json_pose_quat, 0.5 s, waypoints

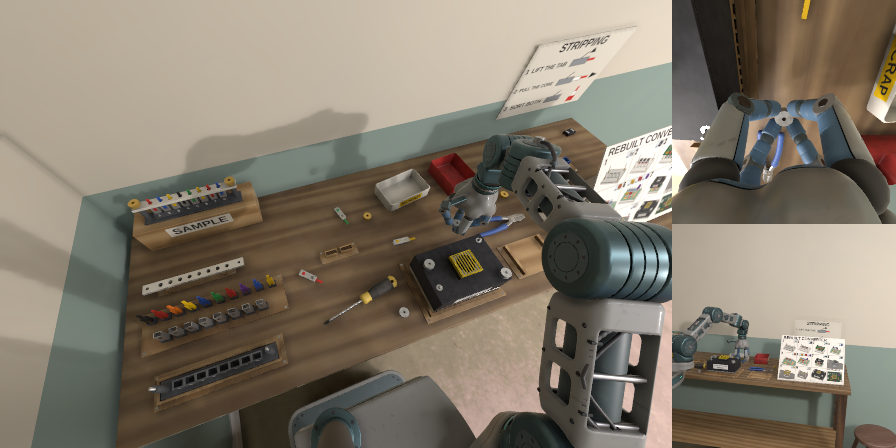R 426 492 54, 0 0 -100, 66 75 0, 17, tips 0 -19 157, 19 0 157, 0 18 157, -18 0 157. Base. Head 70 58. Camera -36 228 696, 18 50 -85, 94 -34 0
{"arm": {"position": [0.426, 0.492, 0.054], "rotation": [0.001, -0.353, -0.936, 0.001], "gripper": 0.017, "thumb": [0.000, -0.019, 0.157], "index": [0.019, 0.000, 0.157], "middle": [0.000, 0.018, 0.157], "ring": [-0.018, 0.000, 0.157]}, "base": [0.000, 0.000, 0.000], "head": [1.220, 1.012]}

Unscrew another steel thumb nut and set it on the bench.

{"arm": {"position": [0.426, 0.493, 0.016], "rotation": [0.001, -0.393, -0.920, -0.001], "gripper": 0.003, "thumb": [0.000, 0.003, 0.144], "index": [-0.017, -0.001, 0.131], "middle": [-0.001, -0.017, 0.132], "ring": [0.015, -0.001, 0.135]}, "head": [1.219, 1.012]}
